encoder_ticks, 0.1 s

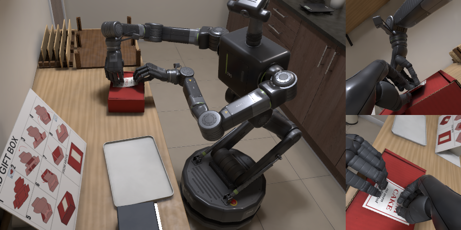R joints 92 44 -62 76 96 -94 -24, 552 -253 87, -24 -15 -96, 49 84 -25, 4, tips 15 37 125, 21 56 125, 4 56 124, -12 57 121, -28 60 109. L joints 74 -3 -88 103 -25 -79 82, 491 -219 96, 76 -35 -55, -50 23 -83, 7, tips 16 -33 125, 21 -53 126, 5 -57 125, -12 -53 120, -27 -56 109. Torso joints 191. Base. Camera 965 861 853, -41 -65 -63, -87 48 7
3099,2547,1337,2911,3142,976,1776,4,15,37,125,21,56,125,4,56,124,-12,57,121,-28,60,109,2895,2009,1050,3219,1766,1147,2980,7,16,-33,125,21,-53,126,5,-57,125,-12,-53,120,-27,-56,109,191,0,0,2048

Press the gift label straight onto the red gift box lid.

3093,2549,1334,2911,3142,977,1776,10,15,37,125,21,61,126,3,64,128,-12,60,123,-28,59,109,2892,2010,1048,3234,1763,1136,2975,16,15,-29,124,21,-59,125,5,-60,125,-12,-61,121,-27,-60,109,191,0,0,2048
